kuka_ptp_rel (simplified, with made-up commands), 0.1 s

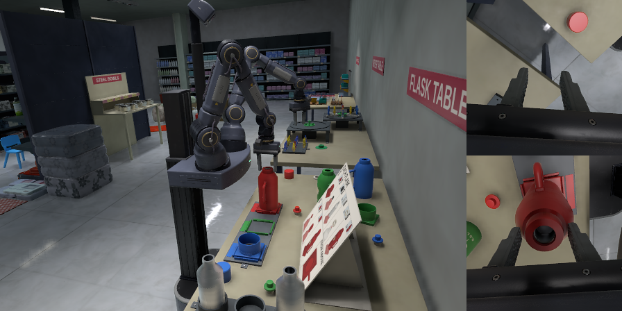R joints -39 30 -16 132 -22 29 141, 301 -93 209, 0 0 -100, -100 9 0, 60. L joints 29 13 3 101 -22 59 -70, 389 418 306, 0 0 -100, -82 -57 0, 41. Torso joints 584. Base. Camera 572 -1365 690, -30 90 -30, 95 30 -6

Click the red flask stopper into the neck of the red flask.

R: PTP_REL {A1 -0.12, A2 -0.35, A3 0.05, A4 -0.02, A5 0.09, A6 0.40, A7 -0.02}
